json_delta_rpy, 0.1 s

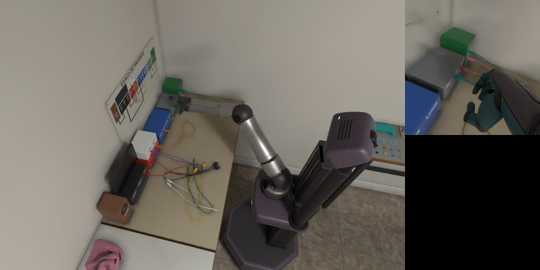R 679 -405 91, 37 -3 -93, 0 -100 3, 9, tips 17 30 106, 18 64 108, 6 43 74, -10 40 66, -22 39 59. Base. Camera 281 649 1220, 15 -61 -78, -97 -23 0

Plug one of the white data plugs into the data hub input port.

{"arm": {"position": {"x": -5.7, "y": 11.2, "z": 8.9}, "rotation": {"roll": 0.0, "pitch": 0.1, "yaw": -0.5}}}
